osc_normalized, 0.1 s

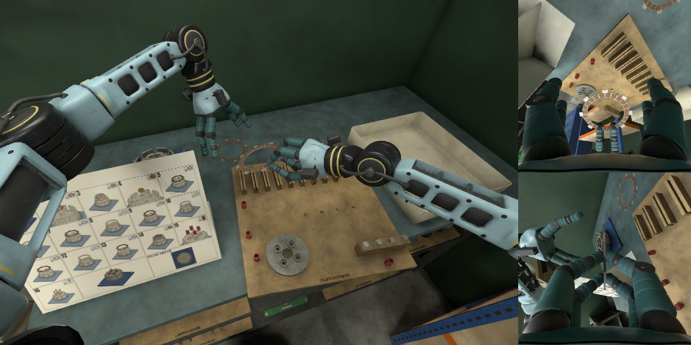R 527 43 229, 33 83 -44, -16 -41 -90, 0, tips 19 -6 130, 19 6 131, -19 6 130, -19 -6 130. L 580 177 231, -13 -33 -94, 91 -41 2, 112, tips 19 66 131, 19 -66 131, -19 -66 131, -19 66 131. Base. Head 10 50. Camera 132 14 645, 64 11 -76, 17 -98 0

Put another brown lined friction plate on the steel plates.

[-0.001, 0.006, -0.001, 0.000, 0.000, 0.000, 1.00, 0.000, 0.000, 0.000, 0.000, 0.000, 0.000, 0.000, 0.000, 0.000, 0.000, 0.000, 0.000, -0.023, -0.067, 0.008, -0.027, 0.015, 0.012, -1.00, 0.000, 0.000, 0.000, 0.000, 0.000, 0.000, 0.000, 0.000, 0.000, 0.000, 0.000, 0.000, 0.000, 0.000, 0.000, 0.000, 0.000]
